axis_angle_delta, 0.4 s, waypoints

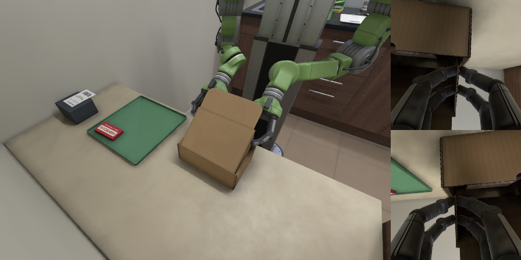R 456 -102 119, 85 -1 -52, 4 100 5, 0, tips 18 -7 145, 18 6 144, -18 6 144, -18 -6 144. L 455 86 119, 85 2 -52, -5 100 -5, 0, tips 18 9 145, 18 -3 144, -18 -6 143, -18 7 144. Base. Camera 847 158 542, -57 -41 -71, -57 82 -2

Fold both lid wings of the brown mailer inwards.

right position: -0.2 0.0 -0.7; rotation: -0.04 -0.99 0.14 2.6; thumb: 0.0 2.0 -1.1; index: 0.0 -2.7 -1.7; middle: 0.0 -2.9 -1.8; ring: 0.0 2.8 -1.8
left position: -0.2 0.0 -0.6; rotation: 0.03 -1.00 0.00 2.7; gripper: 0.0; thumb: 0.0 -2.0 -1.1; index: 0.0 2.9 -2.0; middle: 0.0 2.5 -1.5; ring: 0.0 -2.5 -1.5
base: 0.0 0.0 0.0
